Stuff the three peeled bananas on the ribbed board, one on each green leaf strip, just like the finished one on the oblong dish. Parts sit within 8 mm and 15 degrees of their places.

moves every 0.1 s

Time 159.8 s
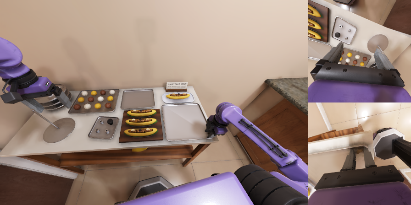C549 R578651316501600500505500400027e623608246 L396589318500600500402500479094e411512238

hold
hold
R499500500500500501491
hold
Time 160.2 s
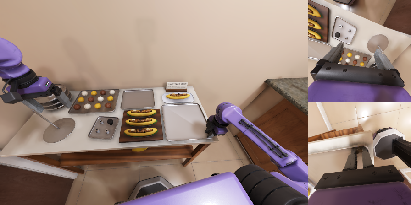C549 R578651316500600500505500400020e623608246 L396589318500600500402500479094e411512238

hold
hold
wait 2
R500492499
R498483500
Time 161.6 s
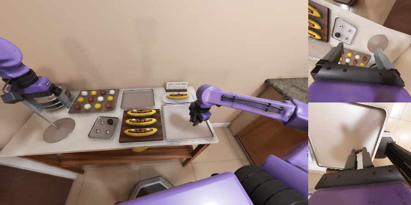C549 R551633326502600500542499409020e621567278 L396589318500600500402500479094e411512238

R418500529501469501500e431443570
R417501529500469502500
R417501528500469502500
R418501528500469502500
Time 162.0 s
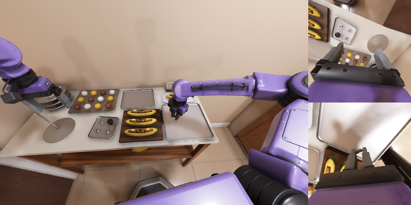C549 R526633335502600500569499428020e599551299 L396589318500600500402500479094e411512238

R418500528501469502500e428500542
R419500528501469502500e429508536
R423500527501470502500e432513530
R430501525501473501500e437516523
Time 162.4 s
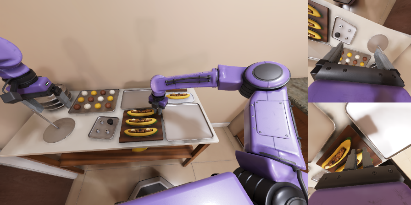C549 R501633344501600500589499454020e577551311 L396588318500600500402500479094e411512238

R444501520500478501500
R460501514501484501500
R477500508
R490500505
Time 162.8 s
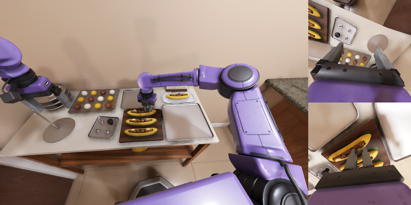C549 R488633349501600500595499470020e563555316 L396588318500600500402500479094e412512238

hold
hold
hold
hold
R500500501499507500500
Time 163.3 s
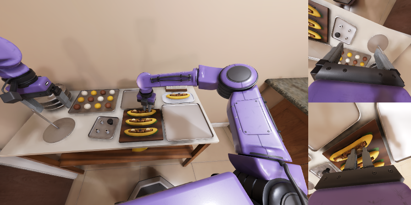C549 R488633349500600501596500470020e562555316 L396588318500600500402500479094e411512238

R499501501499512500500
R499504501499512500500
R499506501500508500500
R500508500
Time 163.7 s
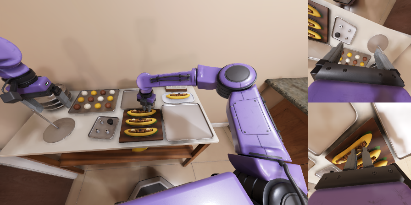C549 R488634349500600500592500460020e561555316 L396588318500600500402500479094e411512238

R500507500
hold
R500502500500500500515
R500501500
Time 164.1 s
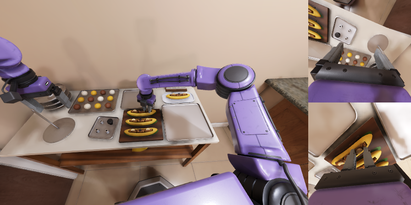C549 R488636349500600500591500459035e560555316 L396588318500600500402500479094e411512238

hold
hold
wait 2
R500492500
R500483500
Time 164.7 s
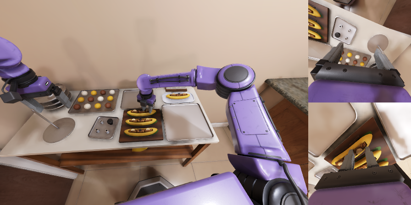C549 R488635349500600500591500459035e560555316 L396588318500600500402500479094e411512238

R502467499
R504455498e510481492
R512445494e518477489
R523442490500500500540
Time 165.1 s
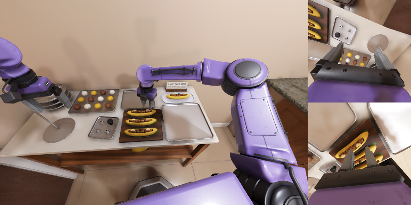C549 R489621349500600500591500459035e563550314 L396589318500600500402500479094e411512238

R537440484500500500540
R548441480500500500540
R552448477499500500520
R550458478
